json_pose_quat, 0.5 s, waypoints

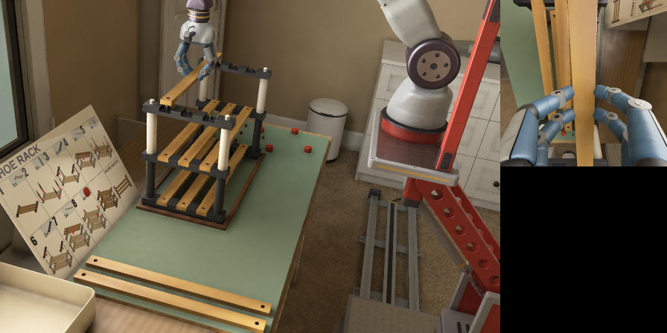R 786 11 351, -1 -1 -100, 100 3 -1, 24, tips 19 -19 146, 18 21 146, -18 20 146, -18 -19 146. Base. Camera 331 1356 855, 17 -86 -49, -96 -25 11
{"arm": {"position": [0.786, 0.011, 0.351], "rotation": [0.002, 0.698, 0.716, -0.006], "gripper": 0.024, "thumb": [0.019, -0.019, 0.146], "index": [0.018, 0.021, 0.146], "middle": [-0.018, 0.020, 0.146], "ring": [-0.018, -0.019, 0.146]}, "base": [0.000, 0.000, 0.000]}

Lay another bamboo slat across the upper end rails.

{"arm": {"position": [0.785, 0.010, 0.347], "rotation": [0.000, 0.702, 0.712, -0.002], "gripper": 0.010, "thumb": [0.019, -0.002, 0.139], "index": [0.018, -0.004, 0.135], "middle": [-0.018, -0.006, 0.134], "ring": [-0.018, 0.006, 0.135]}}
